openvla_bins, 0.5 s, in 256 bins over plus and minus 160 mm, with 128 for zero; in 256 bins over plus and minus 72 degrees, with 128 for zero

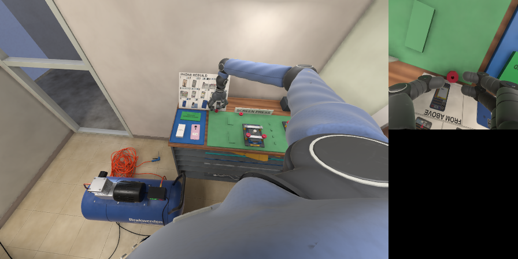R 185 -170 1173, 0 61 79, -98 15 -11, 34, tips 0 -29 159, 15 28 161, -15 27 160. Base. Head -28 52. Camera 879, 0 -61 -79

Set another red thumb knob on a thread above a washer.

130 135 142 128 129 129 57 128 128 128 128 128 128 128 128 128 128 128 128 128 128
